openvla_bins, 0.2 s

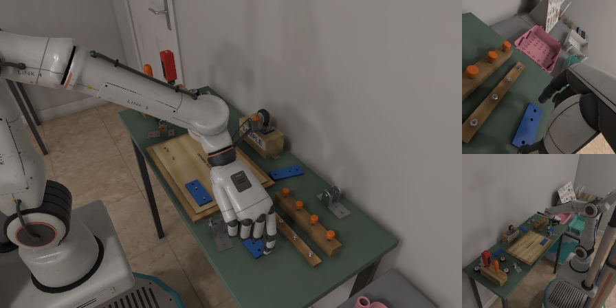R 49 186 768, 3 78 62, 55 51 -66, 62, tips 22 9 177, 21 122 178, 9 63 94, -14 59 83, -31 58 76. Base. Camera 665, -3 -78 -62

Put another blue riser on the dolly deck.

128 128 127 128 128 128 124 128 128 128 128 128 128 128 129 133 128 128 129 129 126 130 128 128 128
